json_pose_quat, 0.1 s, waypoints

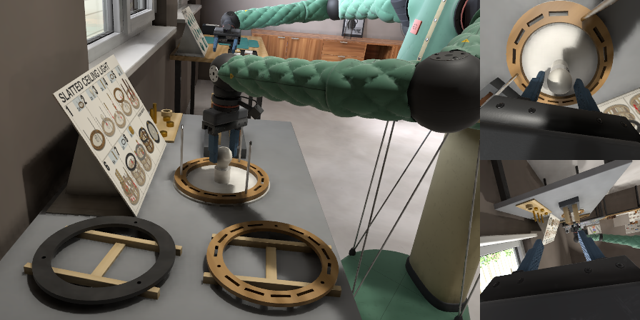R 702 -524 973, 15 89 -42, -99 17 1, 66. L 728 246 839, 0 0 -100, 76 65 0, 56. Camera 791 1214 1259, -10 -91 -41, -99 8 8
{"right": {"position": [0.702, -0.524, 0.973], "rotation": [0.409, -0.542, 0.647, 0.348], "gripper": 0.066}, "left": {"position": [0.728, 0.246, 0.839], "rotation": [0.003, -0.418, -0.908, 0.000], "gripper": 0.056}}

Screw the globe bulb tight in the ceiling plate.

{"right": {"position": [0.702, -0.524, 0.972], "rotation": [0.409, -0.542, 0.647, 0.349]}, "left": {"position": [0.728, 0.245, 0.839], "rotation": [0.002, -0.411, -0.912, 0.000]}}
